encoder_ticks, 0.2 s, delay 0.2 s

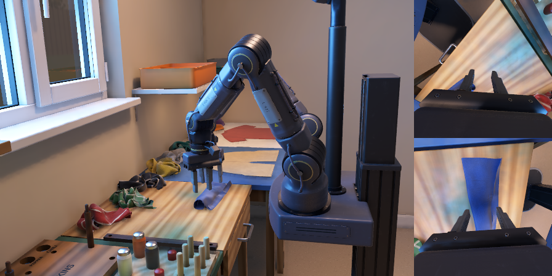R joints -5 39 8 108 -33 47 -52, 422 -131 825, -8 0 -100, -100 0 8, 61. L joints -9 25 9 116 -31 50 -11, 387 134 891, 0 0 -100, 77 64 0, 39. Torso joints 468. Base. Camera 44 1354 1353, 25 -94 -23, -97 -25 -4
1986,2493,2133,3271,1678,2586,1452,61,1950,2330,2156,3368,1698,2616,1928,39,468,0,0,2048

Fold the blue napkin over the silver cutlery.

1961,2530,2089,3298,1614,2481,1512,61,1950,2330,2156,3368,1698,2616,1928,39,468,0,0,2048
